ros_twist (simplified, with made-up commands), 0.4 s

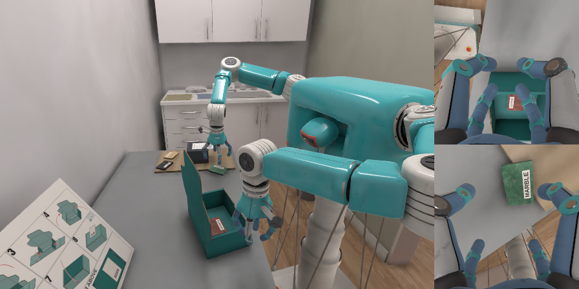R 399 -294 911, -4 -14 -99, -100 9 3, 92, tips 0 -53 123, 52 0 123, 0 53 124, -52 0 123. L 447 214 937, 0 1 -100, 63 77 0, 36, tips 0 25 123, 24 0 123, 0 -25 123, -25 0 123. Base. Camera 647 620 1374, -24 -89 -40, -96 27 -1

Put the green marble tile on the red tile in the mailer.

right_twist: {linear: {x: -0.010, y: -0.043, z: -0.006}, angular: {x: -0.10, y: 0.05, z: 0.37}}
right_gripper: {position: 0.092}
right_thumb: {thumb_x: 0.000, thumb_y: 0.000, thumb_z: 0.000}
right_index: {index_x: 0.000, index_y: 0.000, index_z: 0.000}
right_middle: {middle_x: 0.000, middle_y: 0.000, middle_z: 0.000}
right_ring: {ring_x: 0.000, ring_y: 0.000, ring_z: 0.000}
left_twist: {linear: {x: 0.000, y: 0.000, z: 0.000}, angular: {x: 0.00, y: 0.00, z: 0.00}}
left_gripper: {position: 0.036}
left_thumb: {thumb_x: 0.000, thumb_y: 0.000, thumb_z: 0.000}
left_index: {index_x: 0.000, index_y: 0.000, index_z: 0.000}
left_middle: {middle_x: 0.000, middle_y: 0.000, middle_z: 0.000}
left_ring: {ring_x: 0.000, ring_y: 0.000, ring_z: 0.000}
cmd_vel: {linear: {x: 0.000, y: 0.000}, angular: {z: 0.000}}
